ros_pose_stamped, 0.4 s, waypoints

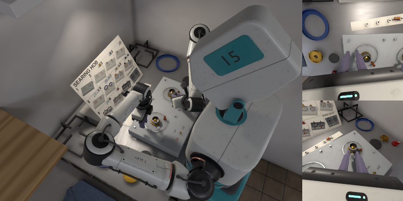R 363 -179 108, 59 -43 -69, -60 -80 -1, 22. L 400 60 111, 0 0 -100, 27 -96 0, 23. Base. Camera 53 452 1032, 35 -46 -81, -80 -60 -1
right_pose: {position: {x: 0.3634, y: -0.1790, z: 0.1076}, orientation: {x: 0.871, y: -0.289, z: 0.378, w: 0.121}}
right_gripper: {position: 0.0216}
left_pose: {position: {x: 0.3998, y: 0.0603, z: 0.1113}, orientation: {x: -0.991, y: -0.137, z: 0.000, w: 0.000}}
left_gripper: {position: 0.0225}
base: {forward: 0.0000, left: 0.0000, turn_left: 0.000}

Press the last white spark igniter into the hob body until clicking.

right_pose: {position: {x: 0.3603, y: -0.1774, z: 0.1287}, orientation: {x: 0.907, y: -0.301, z: 0.280, w: 0.089}}
left_pose: {position: {x: 0.3999, y: 0.0602, z: 0.1113}, orientation: {x: -0.990, y: -0.138, z: 0.000, w: 0.000}}
base: {forward: -0.0001, left: 0.0000, turn_left: 0.000}
